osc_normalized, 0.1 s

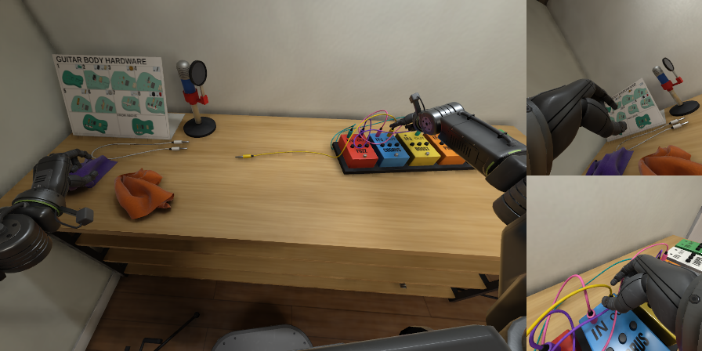R 689 -543 125, 59 31 -75, 46 -89 -1, 14, tips 13 21 104, 13 58 106, 5 37 62, -8 34 56, -18 33 50. L 499 347 215, 78 -6 -63, -63 -15 -76, 15, tips 13 -20 105, 13 -59 105, 6 -37 62, -8 -34 55, -18 -33 50. Base. Head -6 49. Camera 130 -9 556, 65 -7 -76, -11 -99 0

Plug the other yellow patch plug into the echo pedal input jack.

[-0.052, -0.003, 0.087, -0.008, -0.011, 0.014, 0.63, 0.000, 0.000, 0.000, 0.000, 0.000, 0.000, 0.000, 0.000, 0.000, 0.000, 0.000, 0.000, 0.000, 0.000, 0.000, 0.000, 0.000, 0.000, 0.000, 0.000, 0.000, 0.62, 0.000, 0.000, 0.000, 0.000, 0.000, 0.000, 0.000, 0.000, 0.000, 0.000, 0.000, 0.000, 0.000, 0.000, 0.000, 0.000, 0.000, 0.000, 0.000, 0.000]
